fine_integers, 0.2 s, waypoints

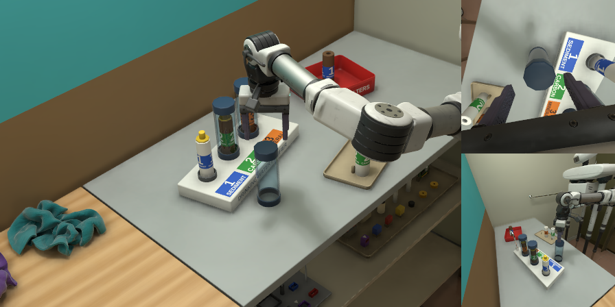R 641 280 1052, 1 0 -100, 77 64 1, 77. Base. Camera -278 1194 1949, 61 -53 -59, -70 -71 -8
64079,27967,105237,13259,28379,116,7729,0,0,0

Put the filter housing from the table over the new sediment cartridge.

64175,28000,104037,13265,28381,104,7729,-21,5,0
